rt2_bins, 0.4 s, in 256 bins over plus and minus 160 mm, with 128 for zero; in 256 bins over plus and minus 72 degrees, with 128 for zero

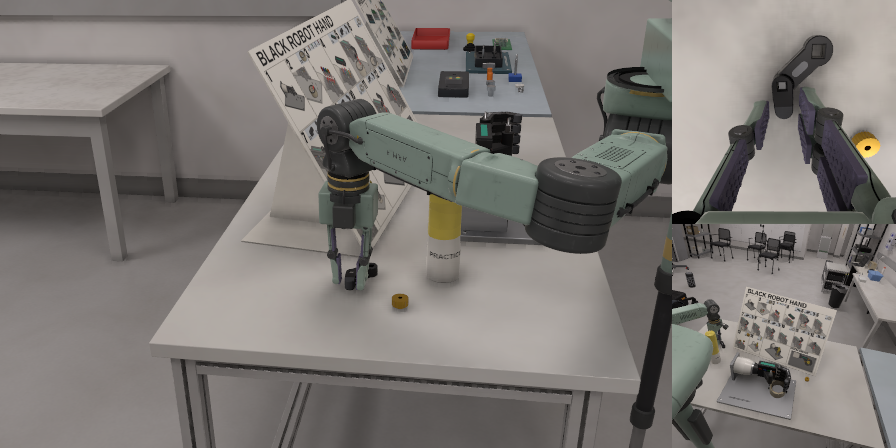R 671 119 29, 1 0 -100, -100 5 0, 27. Base. Camera 512 1155 609, 15 -89 -43, -99 -16 -2

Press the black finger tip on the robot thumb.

0 128 128 138 128 128 128 197 128 128 128
